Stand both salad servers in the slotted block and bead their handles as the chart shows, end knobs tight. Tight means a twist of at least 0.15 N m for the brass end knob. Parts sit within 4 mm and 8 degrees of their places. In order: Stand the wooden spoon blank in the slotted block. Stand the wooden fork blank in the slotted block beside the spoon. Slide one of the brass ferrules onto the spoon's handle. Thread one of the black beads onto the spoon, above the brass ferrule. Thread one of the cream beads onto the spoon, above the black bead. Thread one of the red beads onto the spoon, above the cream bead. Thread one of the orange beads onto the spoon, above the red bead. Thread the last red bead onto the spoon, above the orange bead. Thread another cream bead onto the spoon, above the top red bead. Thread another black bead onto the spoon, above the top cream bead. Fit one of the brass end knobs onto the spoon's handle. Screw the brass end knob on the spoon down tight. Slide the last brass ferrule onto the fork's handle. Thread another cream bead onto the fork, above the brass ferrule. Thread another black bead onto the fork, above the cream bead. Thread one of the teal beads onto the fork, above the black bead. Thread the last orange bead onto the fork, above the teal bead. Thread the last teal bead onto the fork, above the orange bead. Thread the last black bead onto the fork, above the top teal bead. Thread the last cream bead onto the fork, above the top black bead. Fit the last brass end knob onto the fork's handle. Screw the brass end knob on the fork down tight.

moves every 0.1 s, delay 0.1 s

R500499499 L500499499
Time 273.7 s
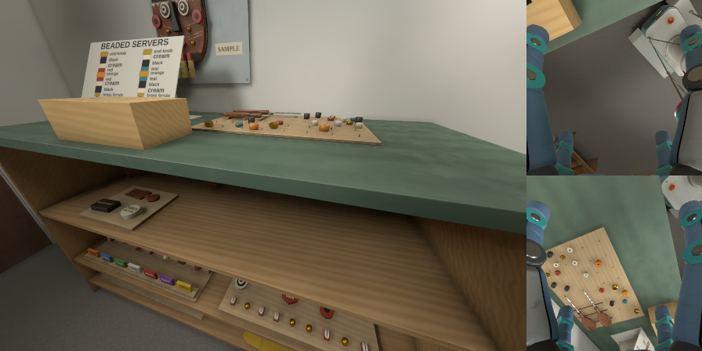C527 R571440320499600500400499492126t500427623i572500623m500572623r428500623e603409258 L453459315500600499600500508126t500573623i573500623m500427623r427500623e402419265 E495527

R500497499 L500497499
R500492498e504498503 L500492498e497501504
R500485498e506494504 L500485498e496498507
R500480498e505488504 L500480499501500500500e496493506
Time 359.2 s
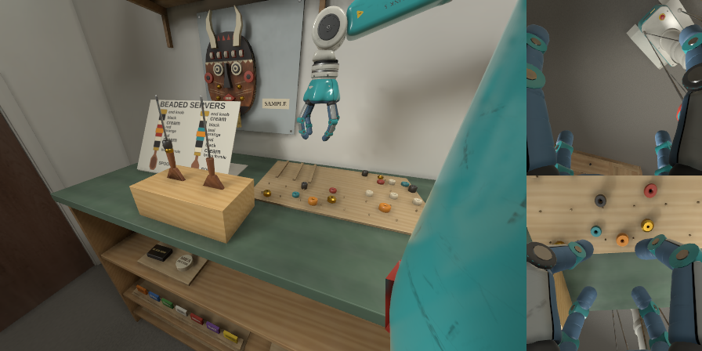C526 R538531365500600500533500406052t500467623i533500623m500533623r467500623e598455331 L402461258501600500567500575126t500573623i573500623m500427623r427500623e396436191 E451526

R548524496500505500500
R548524495500504500500
R549524495500504500500
R548524495500505500500
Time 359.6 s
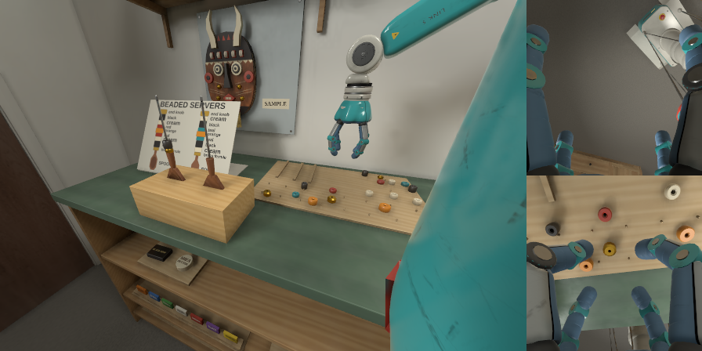C526 R559542363500600500527500404052t500467623i533500623m500533623r467500623e606451322 L402461258501600500567500575126t500573623i573500623m500427623r427500623e396436191 E451526

R548524496500505500500e508499490
R547524496500504500500
R545523496500504501500
R542521496500504500500
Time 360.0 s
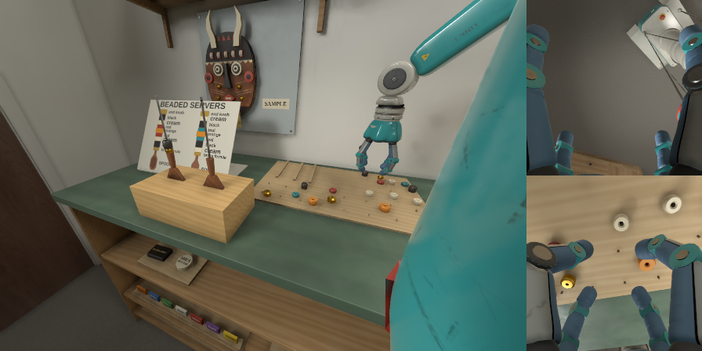C526 R579553361500600500520500402052t500467623i533500623m500533623r467500623e609450317 L402461258501600500567500575126t500573623i573500623m500427623r427500623e396436191 E451526

R535517497500503500500
R528513497500502500500
R521510498500502500500
R514506499
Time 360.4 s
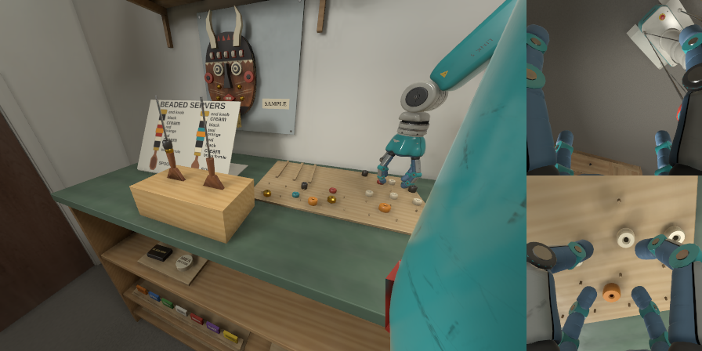C526 R596562360500600500515500401052t500467623i533500623m500533623r467500623e609451318 L402461258501600500567500575126t500573623i573500623m500427623r427500623e396436191 E451526

R507502499
hold
hold
hold
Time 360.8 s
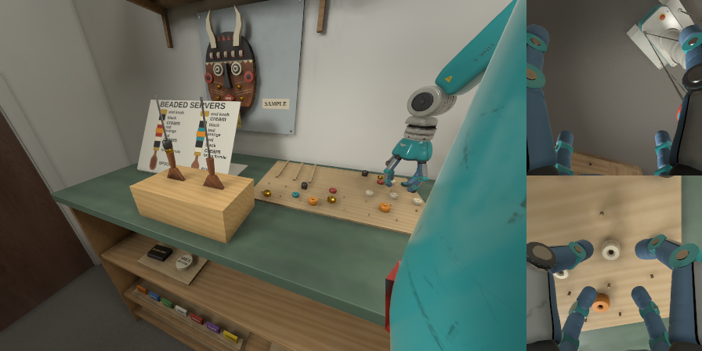C526 R599563360500600500514500401052t500467623i533500623m500533623r467500623e609451318 L402461258501600500567500575126t500573623i573500623m500427623r427500623e396436191 E451526

hold
R500499500
R499500500
hold
hold
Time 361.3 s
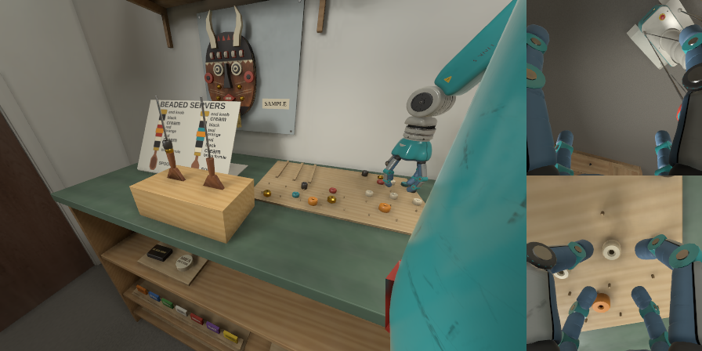C526 R599563360500600500514500401052t500467623i533500623m500533623r467500623e609451318 L402461258501600500567500575126t500573623i573500623m500427623r427500623e396436191 E451526

hold
R500505500t500504500i496500500m500495500r505500500
R500511500
R499515501t500504500i495500500
R499515501t500504500i496500500m500495500r505500500
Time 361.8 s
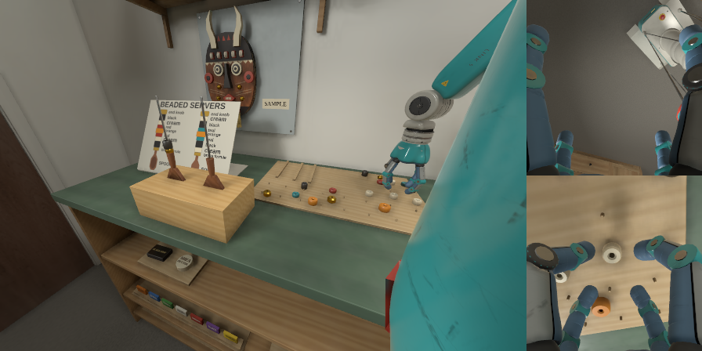C526 R598566360500600500514500401047t500470623i530500623m500530623r469500623e608453320 L402461258501600500567500575126t500573623i573500623m500427623r427500623e396436191 E451526

R500514500t500504500i496500500m500495500r505500500
R500512499t500504500i496500500m500495500r505500500
R500508500t500504500i496500500m500495500r505500500
R501505500t500504500i496500500m500495500r505500500
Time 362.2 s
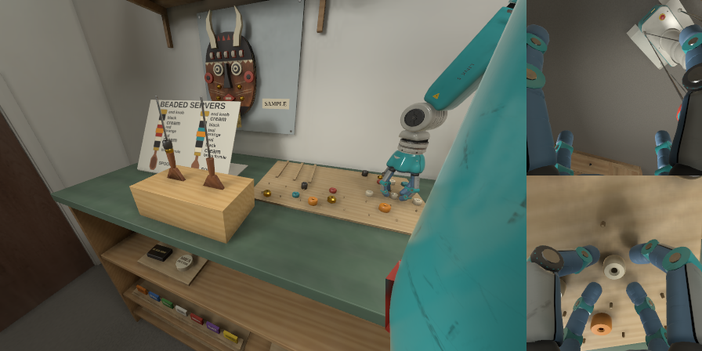C526 R598573360500600500514500401036t500475623i525500623m500524623r475500623e605457325 L402461258501600500567500575126t500573623i573500623m500427623r427500623e396436191 E451526

Rt500504500i496500500m500495500r505500500
Rt500504500i496500500m500495500r505500500
Rt500504500i496500500m500495500r505500500
Rt500504500i495500500m500495500r505500500
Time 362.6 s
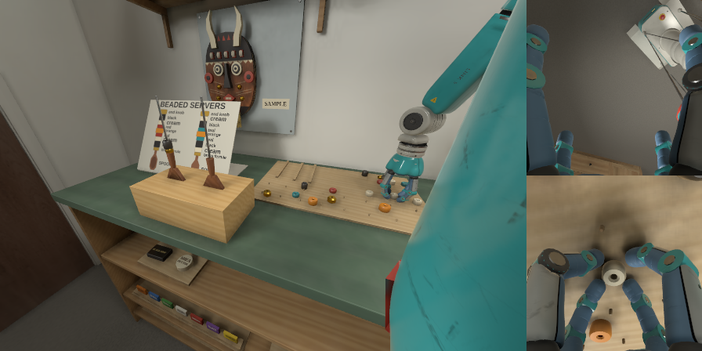C526 R598574360500600500514500401027t500479623i522500623m500520623r480500623e605457326 L402461258501600500567500575126t500573623i573500623m500427623r427500623e396436191 E451526

R500499500t500504500i495500500m500495500r505500500
Rt500504500i495500500m500495500r505500500
Rt500504500i495500500m500495500r505500500
R500498500t500499500i495500500m500499500r503500500
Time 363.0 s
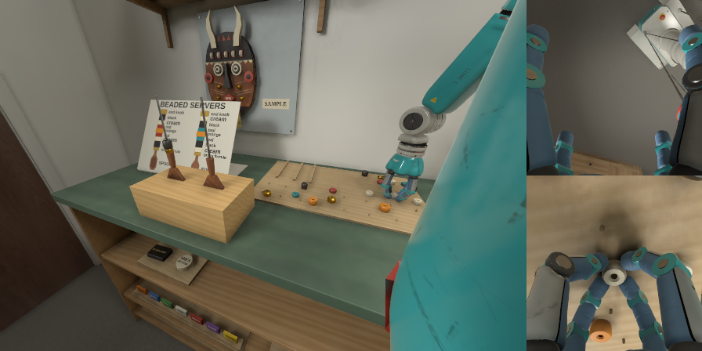C526 R598574360500600500514500401018t500484623i517500623m500515623r485500623e605457326 L402461258501600500567500575126t500573623i573500623m500427623r427500623e396436191 E451526

R500492500t500502499i496500498m500495498r505500498
R499484500t500507497i490500495m500488494r511500494
R496475499t500512494i485500491m500483490r517500490
R490470498i484500491m500483490
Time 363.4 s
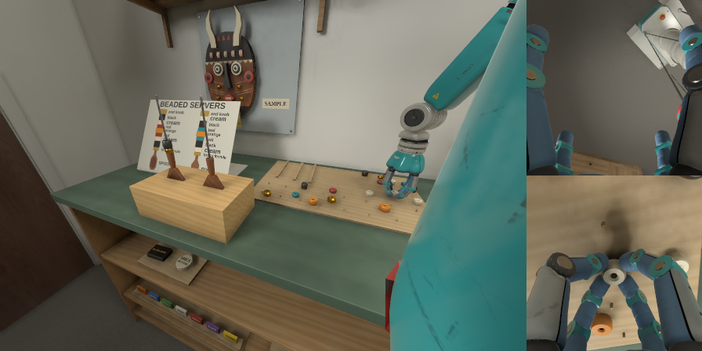C526 R598571360500600500514500401016t500484623i515500623m500514624r486500624e606455323 L402461258501600500567500575126t500573623i573500623m500427623r427500623e396436191 E451526

R483471498500497500500
R475474499500494500500m500484491e507493488
R464475499500492500500
R456474498500491500500
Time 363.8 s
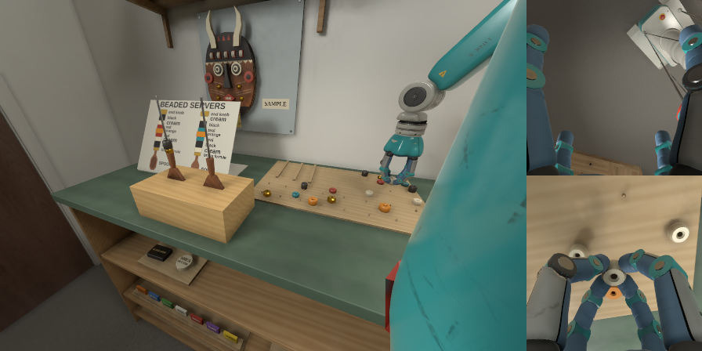C526 R591559360500600500519500402014t500485623i514500623m500513623r487500623e610450317 L402461258501600500567500575126t500573623i573500623m500427623r427500623e396436191 E451526

R453473497500490500500
R452472498500491500500
R452473498500491500500
R452473497500490500500
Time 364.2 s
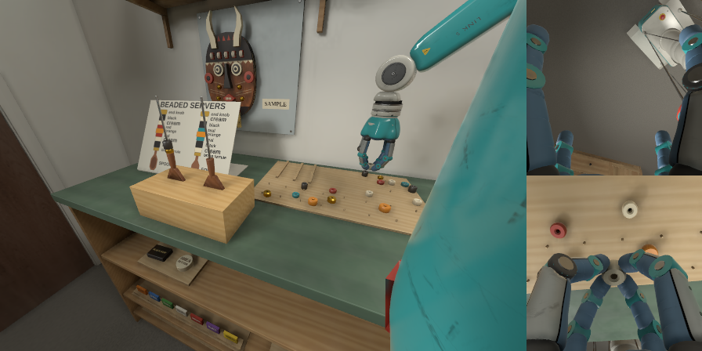C526 R570548359500600500532500405014t500485623i514500623m500513623r487500623e609450317 L402461258501600500567500575126t500573623i573500623m500427623r427500623e396436191 E451526

R451473497500490500500
R451473497500491500500
R452473497500491500500
R452473498500491500500
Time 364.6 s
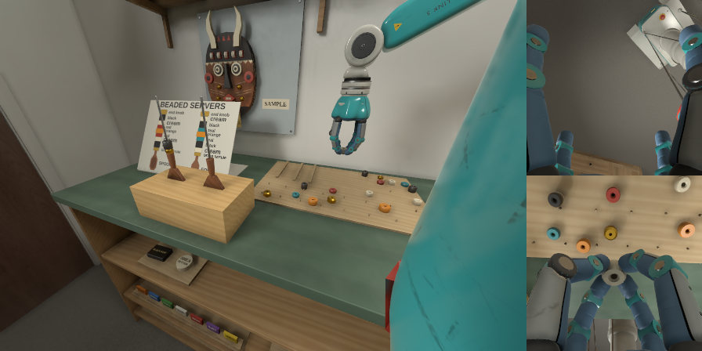C526 R546535358501600501547500412014t500485623i514500623m500513623r487500623e603453326 L402461258501600500567500575126t500573623i573500623m500427623r427500623e396436191 E451526

R452473498500491501500
R452472498500490501500
R452473497500490500500
R452473497500491500500
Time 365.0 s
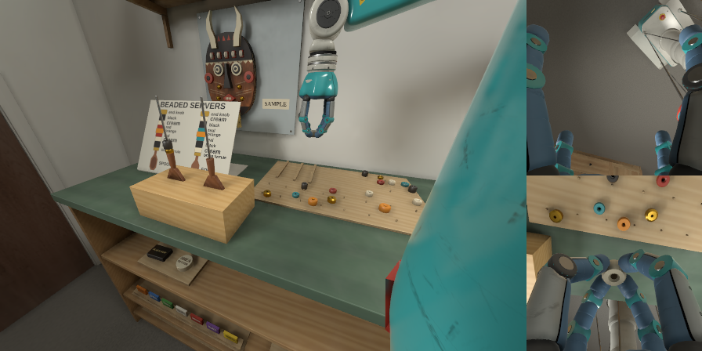C526 R525524357500600501559501419014t500485623i514500623m500513623r487500623e591456336 L402461258501600500567500575126t500573623i573500623m500427623r427500623e395436191 E451526

R452473498500491500500e461501520
R452473497500490500500
R453473497500489500500
R455474497500489500500
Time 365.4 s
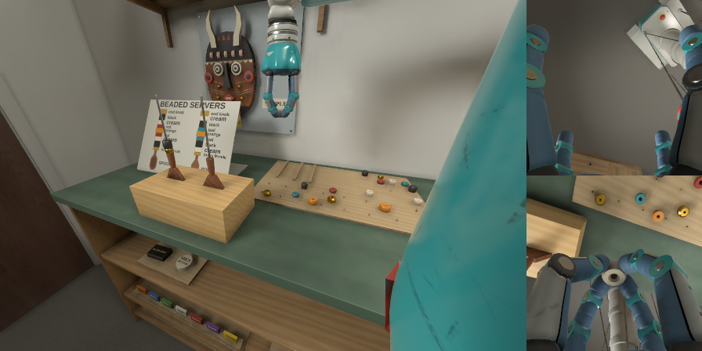C526 R507514356500600500569500427014t500485623i514500623m500513623r487500623e578456342 L402461258501600500567500575126t500573623i573500623m500427623r427500623e396436191 E451526

R459477497500486500500
R461480497500484500500
R457481498500487500500
R451480498501492501500
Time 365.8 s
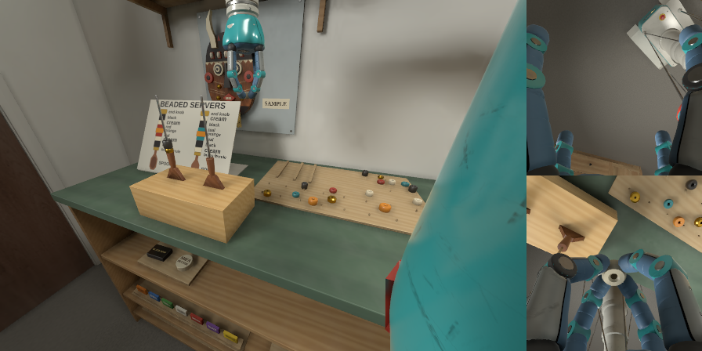C526 R488504355500600500582500443014t500485623i514500623m500513623r487500623e559455347 L402461258501600500567500575126t500573623i573500623m500427623r427500623e396436191 E451526

R448482497501494501500
R448485496500494500500
R449489496500494500500
R451492497501495500500
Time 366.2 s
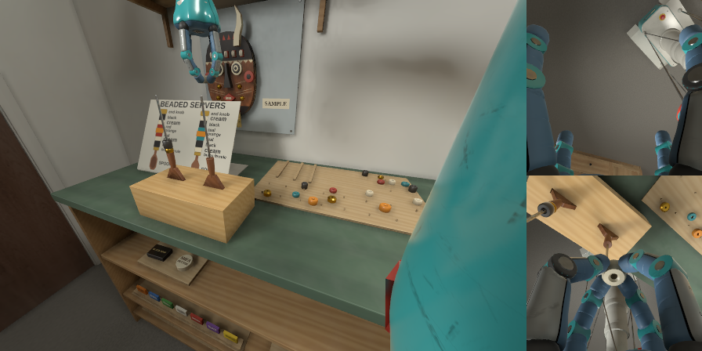C526 R466497354500600500588500452014t500485623i514500623m500513623r487500623e537454345 L402461258501600500567500575126t500573623i573500623m500427623r427500623e396436191 E451526

R457495498501496500500
R464496497500496501500
R472497498500497501500
R480498499501497501500
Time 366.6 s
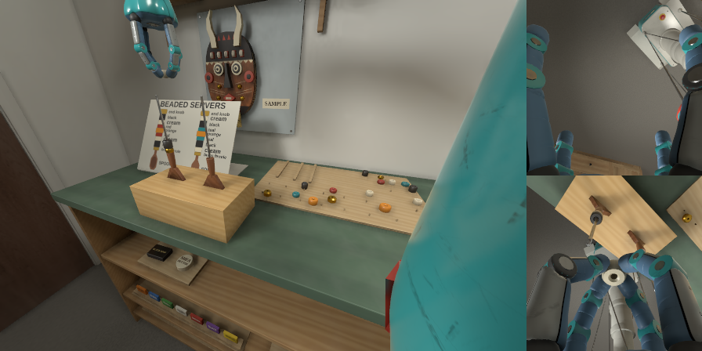C526 R445495353500600500591500459014t500485623i514500623m500513623r487500623e513455336 L402461258501600500567500575126t500573623i573500623m500427623r427500623e396436191 E451526

R490499499
hold
R501498499
hold
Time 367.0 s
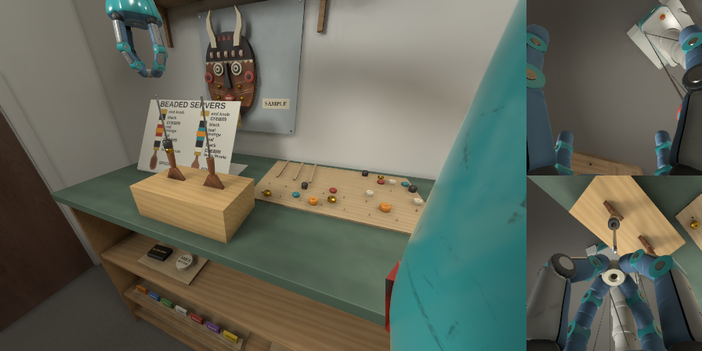C526 R441495353500600501592500461014t500485623i514500623m500513623r487500623e510455334 L402461258501600500567500575126t500573623i573500623m500427623r427500623e396436191 E451526

hold
hold
R501503500
R501508500499500500500
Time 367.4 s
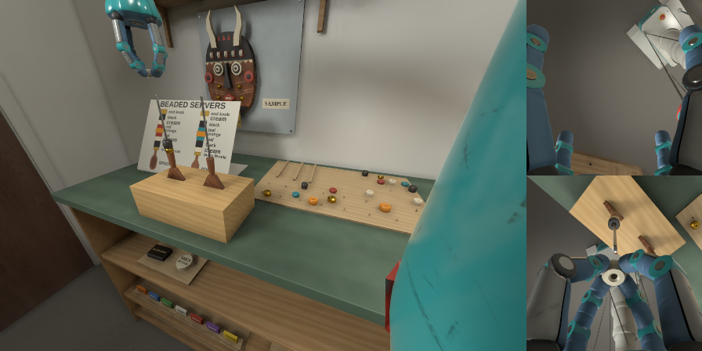C526 R441495353500600501592501461014t500485623i514500623m500513623r487500623e510455335 L402461258501600500567500575126t500573623i573500623m500427623r427500623e396436191 E451526

R502513499
R501514499i485499491r516499491
R501512500i485499491m500485491r516499491
R501511499i485499492r516499491
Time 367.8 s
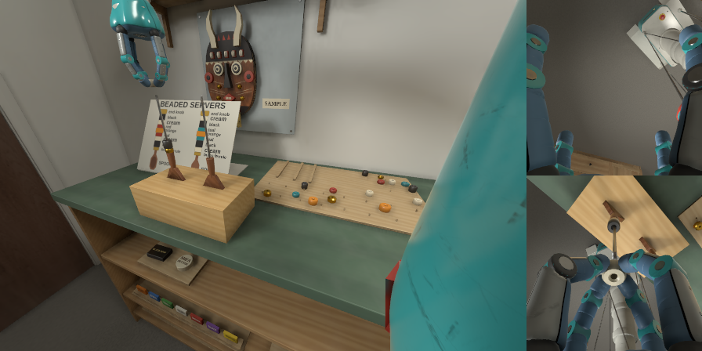C526 R441501353500600500592500461014t500485623i514500623m500513623r487500623e511458336 L402461258501600500567500575126t500573623i573500623m500427623r427500623e396436191 E451526

R501512499i485499492r516499491
R501513500i485499492r516499491
R501518500i485499492r516499491
R501522499i485499492r516499491
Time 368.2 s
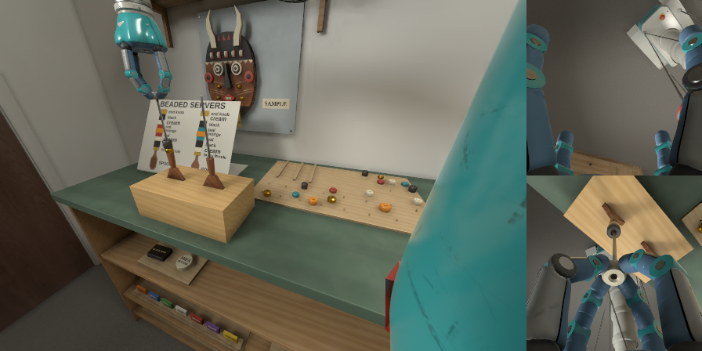C526 R441507353500600500592500461014t500485623i514500622m500513623r487500623e511460337 L402461258501600500567500575126t500573623i573500623m500427623r427500623e396436191 E451526

R501525499i485499492m499485492r516499491
R501525499i485499492r516499491
R500522499i485498492r516498491
R500517500i485498492r516498491
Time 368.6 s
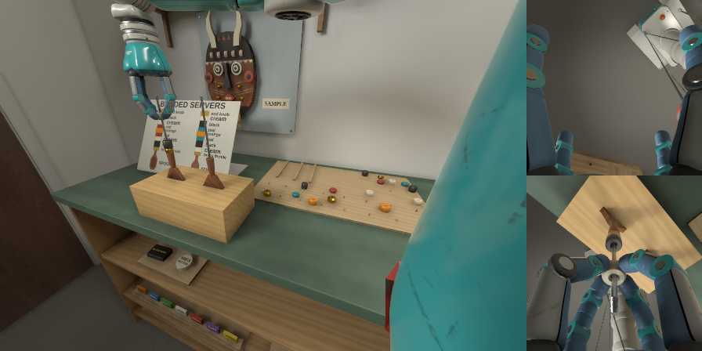C526 R441518353500600500592500461014t500485623i514500622m500513623r487500623e512466338 L402461258501600500567500575126t500573623i573500623m500427623r427500623e396436191 E451526

R501509500i485498492r516498491
R501502499i485498492r516498491
Ri485498492r516498491
Ri485498492m499485492r516498491
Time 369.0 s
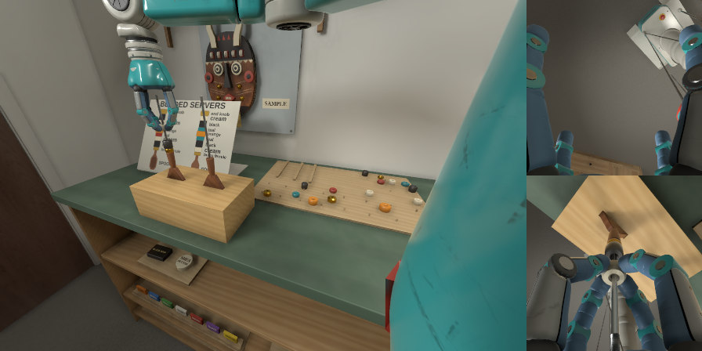C526 R441523353500600500592500461014t500485623i514500622m500513623r487500623e512468339 L402461258501600500567500575126t500573623i573500623m500427623r427500623e396436191 E451526

Ri485498492m499485492r516498491
Ri485498492m499485492r516498491
R501498499i485498492m499485492r516498491
R502497499i485498492m499485492r516498491
Ri485498492m499485492r516498491
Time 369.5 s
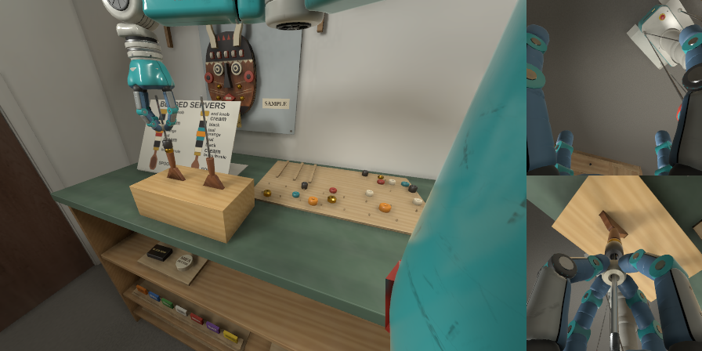C526 R441523353500600500592500461014t500485623i514500622m500513623r487500623e512468339 L402461258501600500567500575126t500573623i573500623m500427623r427500623e396436191 E451526

Ri485498492m499485492r516498491
Ri485498492m499485492r516498491
Rt500511494i485498492m499485492r516498491
Rt500505498i492499497m500492497r508499496
Rt500499500i499500500m500499500r501500500
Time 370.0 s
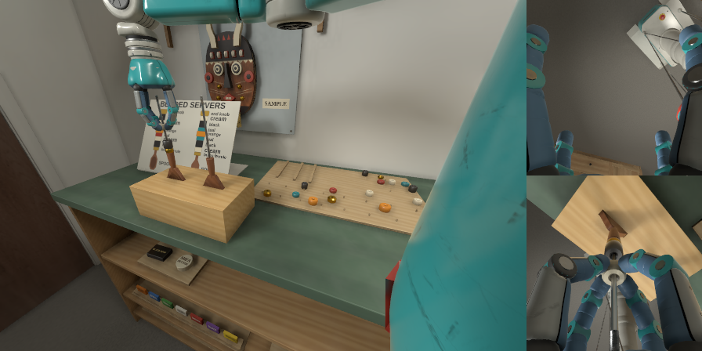C526 R441522353500600500592500461014t500485623i514500622m500513623r487500623e512468339 L402461258501600500567500575126t500573623i573500623m500427623r427500623e396436191 E451526

R500494499t500498500i501500500m500501500r499500500
R500487499t500497500i502500500m500502500r497500500
R501478499t500497499i503500499m500504499r496500499
R501471499t500493500i508500499m500510499r490500499
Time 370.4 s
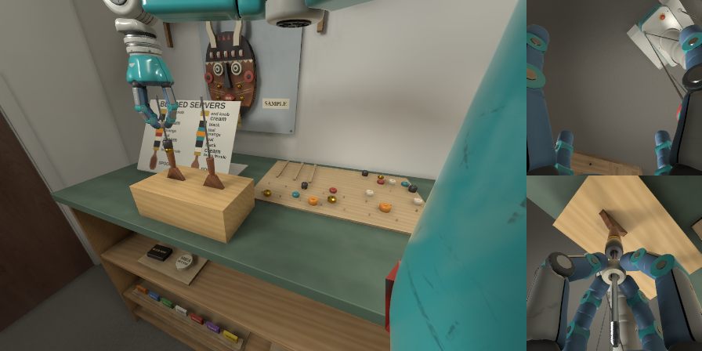C526 R441520353500600500592500461018t500483623i516500623m500515623r485500623e512467339 L402461258501600500567500575126t500573623i573500623m500427623r427500623e396436191 E451526

R502463499t500485500i516500500m500517500r483500500
R503456499t500486501i516500501m500517501r484500501
R514457502500505500500
R533467506501515499500t500496500m500506500
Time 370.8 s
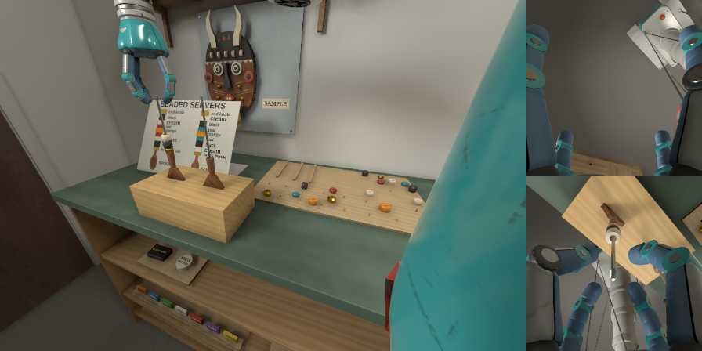C526 R442505353500600500592500461045t500470623i528500623m500528623r471500623e512460337 L402461258501600500567500575126t500573623i573500623m500427623r427500623e396436191 E451526

R551481509501521500500
R560493511500522500500t500499500e559492520
R563503511499520500500e562496516
R563509511499519500500
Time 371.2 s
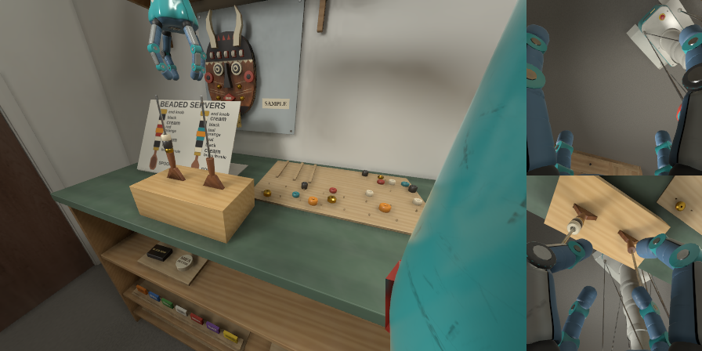C526 R460496357500600501579501438054t500466623i534500623m500534623r466500624e531454344 L402461258501600500567500575126t500573623i573500623m500427623r427500623e396436191 E451526

R556513510500521500500
R545514508500526500500
R540516507500530500500
R545521508500530499500
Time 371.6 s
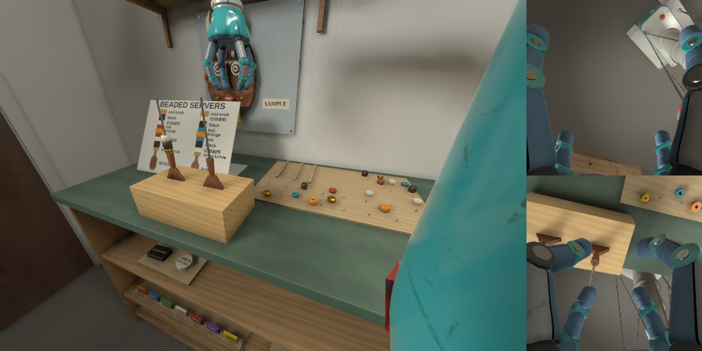C526 R484502361499600501554501416055t500466623i534500623m500534623r466500624e555455347 L402461258501600500567500575126t500573623i573500623m500427623r427500623e395436191 E451526

R552525509500529499500
R555527510500528500500
R556528510500528500500
R557528510500528500500
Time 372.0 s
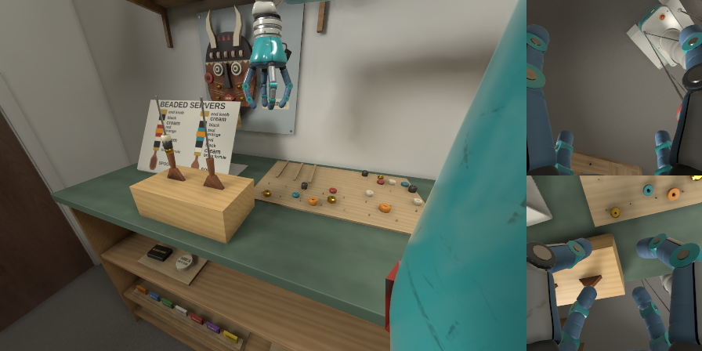C526 R508514366500600500507500400055t500466623i534500623m500534623r466500624e579457342 L402461258501600500567500575126t500573623i573500623m500427623r427500623e395436191 E451526

R556527510500528500500
R556527510500527500500
R556528510500527500500
R556528510500528500500
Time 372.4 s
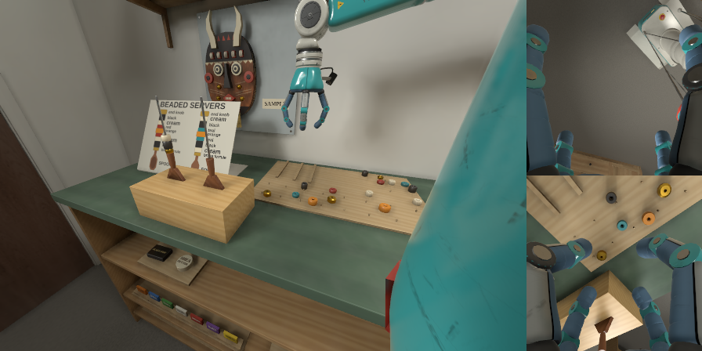C526 R530525370500600500471500404055t500466623i534500623m500534623r466500624e592456336 L402461258501600500567500575126t500573623i573500623m500427623r427500623e395436191 E451526

R556528510500528500500
R557528511501528500500
R556527511501528500500
R556527510500528500500
